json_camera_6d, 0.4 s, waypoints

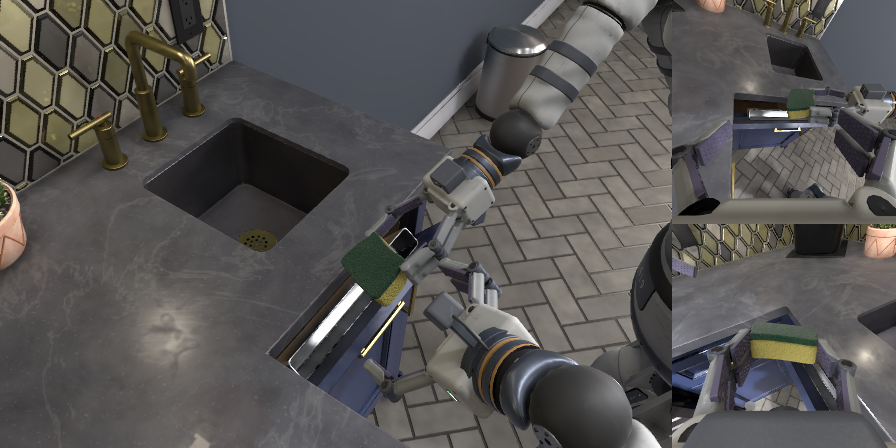R 79 36 798, -73 69 -3, -52 -52 68, 78. L 82 102 632, -41 -15 90, 67 -72 19, 120. Camera 1593, 1 -70 -72
{"right": {"position": [0.079, 0.036, 0.798], "rotation": [-0.451, -0.511, -0.732, -0.520, -0.516, 0.680], "gripper": 0.078}, "left": {"position": [0.082, 0.102, 0.632], "rotation": [-0.616, -0.682, -0.395, 0.673, -0.716, 0.187], "gripper": 0.120}}

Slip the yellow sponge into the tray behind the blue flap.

{"right": {"position": [0.099, 0.019, 0.817], "rotation": [-0.615, -0.561, -0.554, -0.277, -0.504, 0.818], "gripper": 0.078}, "left": {"position": [0.083, 0.107, 0.627], "rotation": [-0.619, -0.679, -0.394, 0.672, -0.718, 0.182], "gripper": 0.120}}
